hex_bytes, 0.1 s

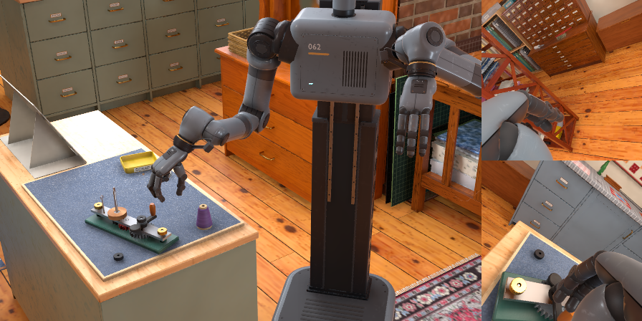R -232 953 1678, 1 100 0, -90 1 -44, 38, tips 17 20 124, 26 74 125, 6 74 125, -13 40 67. L 352 651 1368, 1 100 0, 28 0 96, 96, tips 17 13 122, 29 -106 123, 6 -107 125, -18 -107 121. Base. Camera 1094, -1 45 89, 100 3 0

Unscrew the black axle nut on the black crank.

7FB85F7F27E97F99A49CF800800800800800800800800800800800800800800800800800800000800800800800800800800800800800800800800800800
